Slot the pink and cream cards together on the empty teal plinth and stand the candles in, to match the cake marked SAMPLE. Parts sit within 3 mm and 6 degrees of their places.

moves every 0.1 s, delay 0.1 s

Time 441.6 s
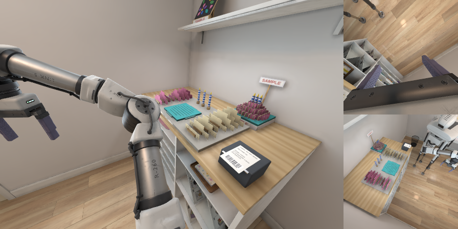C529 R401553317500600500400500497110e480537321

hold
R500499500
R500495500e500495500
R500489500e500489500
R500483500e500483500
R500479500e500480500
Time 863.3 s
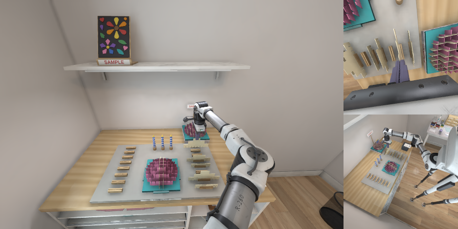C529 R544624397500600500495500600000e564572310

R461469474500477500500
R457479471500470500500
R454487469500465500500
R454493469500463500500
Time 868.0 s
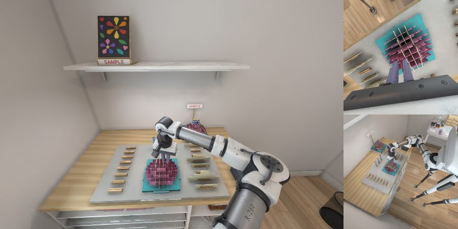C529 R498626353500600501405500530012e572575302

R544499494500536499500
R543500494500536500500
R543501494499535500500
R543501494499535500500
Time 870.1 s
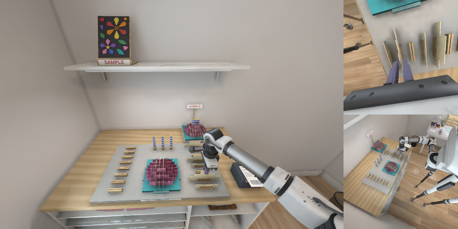C529 R548637346500600499497501600012e589580266

hold
R500500500500501500488
hold
hold
hold
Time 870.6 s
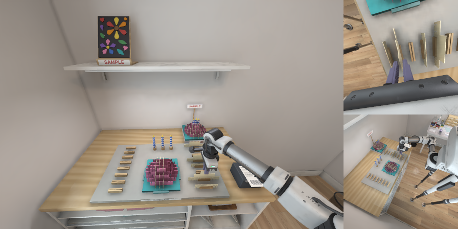C529 R548637346500600499498501600012e589580267

hold
hold
R500497500
R500491500
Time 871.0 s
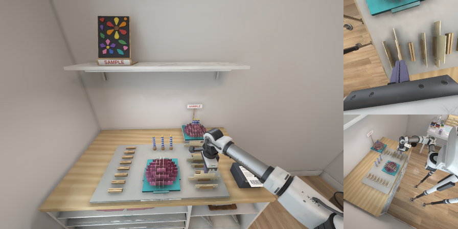C529 R548637346500600499498501600000e589580267

R500481500500499500500
R499470500
R493460501500496500500e498483504
R484455502500491500500e495482512
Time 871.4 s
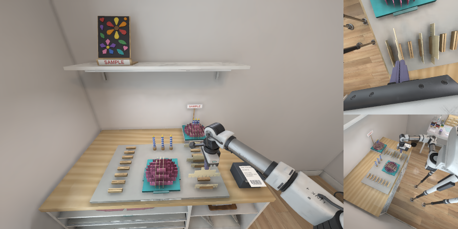C529 R548627346500600500497500600000e589576267

R475458504500484500500e493483518
R467466506500475500500e491484523
R463478507500469500500
R463487507500466500500e488485525
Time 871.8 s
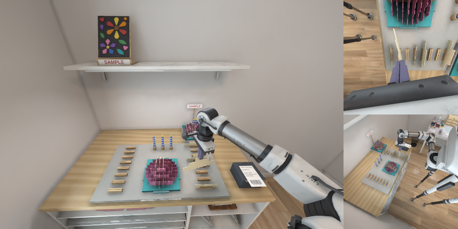C529 R536611348501600500469500595000e586568273

R465493506500465500500e488482521
R467496506500465500500e488489522
R467499506500465500500
R467501506500465501500
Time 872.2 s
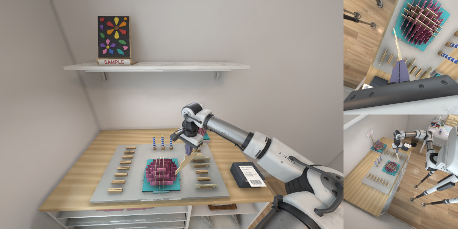C529 R522608351501600500427501568000e581563283

R466501506500465501500
R464501506500465500500
R463502507500467500500
R462505507500471500500
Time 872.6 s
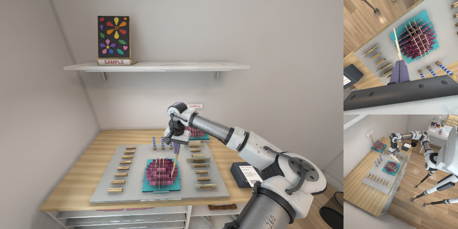C529 R507609354501600500403501524000e576565294

R469507506500479501500
R481509503500488500500
R492508501
R498504500501499500500
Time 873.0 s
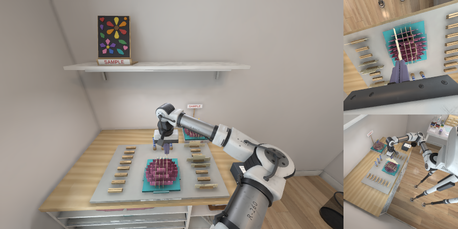C529 R496612356501600500400501498000e569567304

hold
hold
R500500500
R500503501
R500509502499500500500
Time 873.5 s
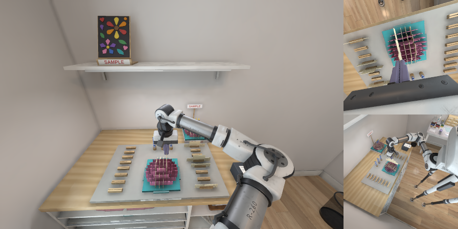C529 R496612356500600501400500498000e569567304

R500513502
R500513501
R500515500
R500521500
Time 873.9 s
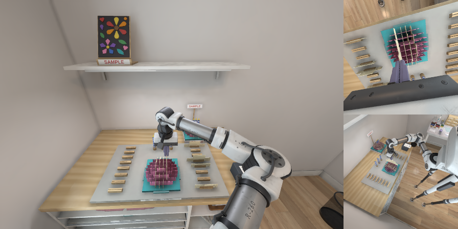C529 R496617356500600500400500498000e569570305

R500526500
R500528500
R500524500
R501518500
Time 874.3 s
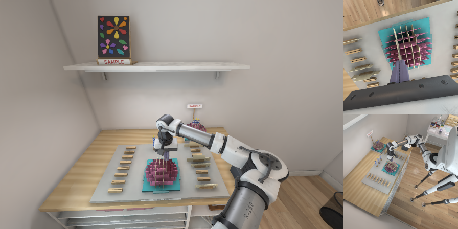C529 R496627356501600500400501498000e569574305

R501511500
hold
hold
hold
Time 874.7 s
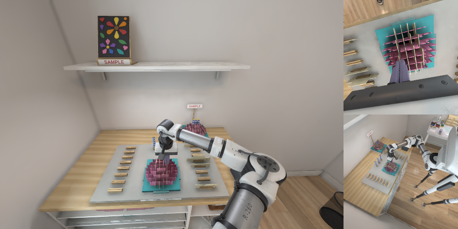C529 R496632357501600500400501498000e570577305

R500500500500500500512
hold
hold
hold
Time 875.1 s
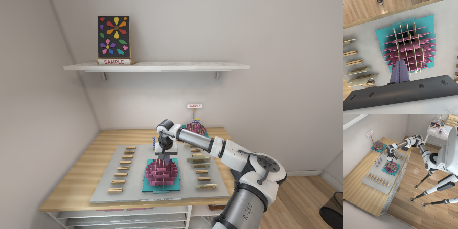C529 R496632357500600500400501498004e570577305

hold
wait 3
R500495500
R503490503500501500500
R511488511500506500500
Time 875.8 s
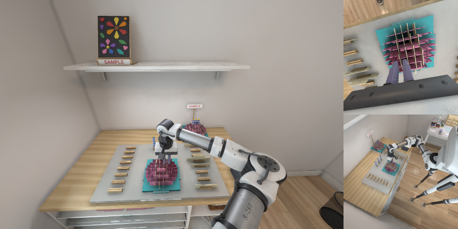C529 R496631357500600500400500498012e570577305

R521489521500512500500
R530492529500519500500
R535494534500525500500
R536497536500531500500
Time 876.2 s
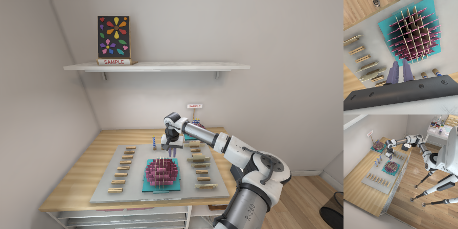C529 R506627366500600500402500518012e570574304

R536498536501533499500
R535499534501534499500
R534499533501534499500
R534500533500534500500
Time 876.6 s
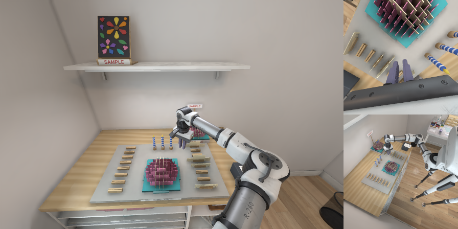C529 R521626380500600500421500562012e570573304

R534501533500534500500
R535503534501534499500
R535505535501533499500
R536509536501530500500
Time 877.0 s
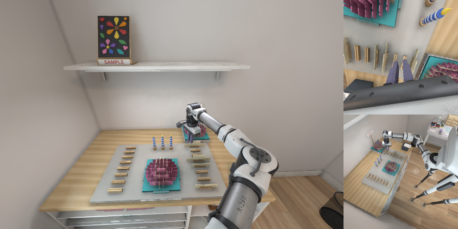C529 R536626394501600500460501592012e566573308

R535514535500527500500
R530520530500520499500
R522523523501513499500
R513521513501507499500
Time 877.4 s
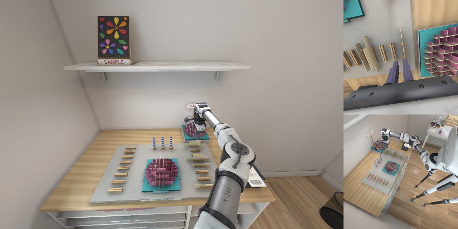C529 R549633407500600499494501600012e557576317

R506515506
R501508502
hold
hold
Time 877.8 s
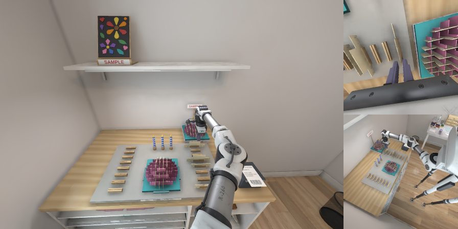C529 R551638409501600499498501600012e553579319

hold
R501505499
R502510499
R502512499
R501510500
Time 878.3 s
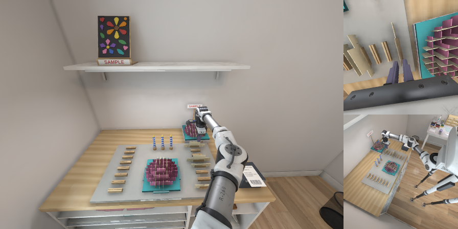C529 R552640409501600499498501600012e554580319

R500507500501500500500
hold
hold
hold
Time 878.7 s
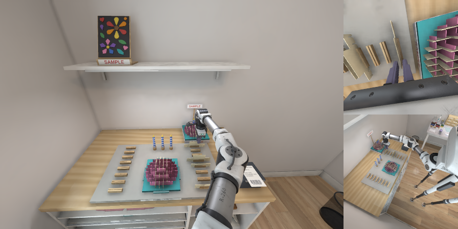C529 R552643409501600500498500600012e554582319

R500500500500500500488
hold
hold
hold
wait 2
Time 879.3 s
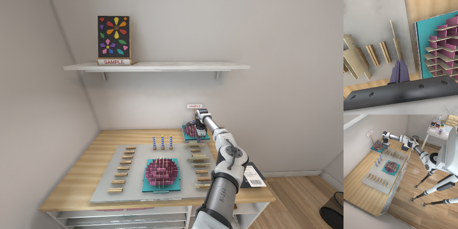C529 R552643409501600500498500600000e554582319

R500496500
R500491500
R499480499
R496467498500499500500
R489458493500496500500
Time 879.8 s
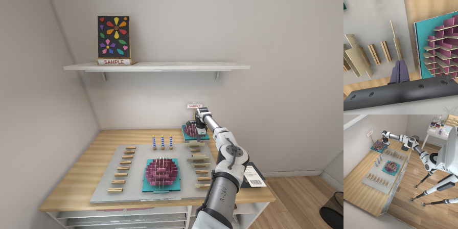C529 R552639409501600500498500600000e555580318

R480456486499492500500
R470462480499487500500
R462470476500481500500
R457479473500476500500e512492489
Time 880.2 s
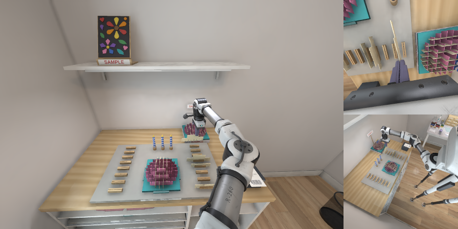C529 R544622404501600500487500599000e558571315

R454485471499472501500
R452490470499469501500
R452495470500467500500
R452498470500465500500
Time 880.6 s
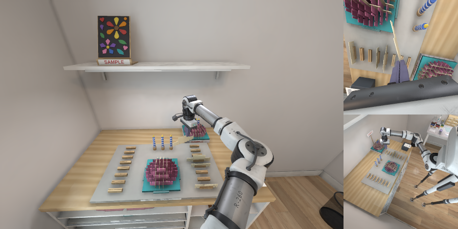C529 R526615392501600501450500587000e562568311

R452500470499464500500
R452500470499465501500
R451501470499466501500
R452502470499468500500
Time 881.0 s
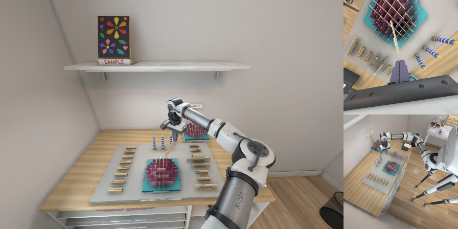C529 R506614380501600501415500552000e562568311

R452503470500471500500
R454503471500475501500
R457504474499479501500
R467510480499485500500
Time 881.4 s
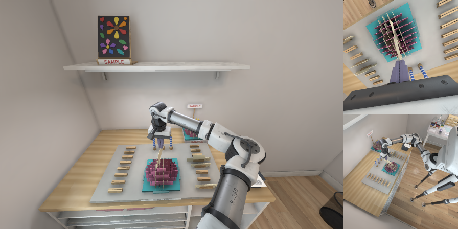C529 R486615368501600502401501512000e558568315

R480518488500492500500
R492521494
R498519498
R500513500
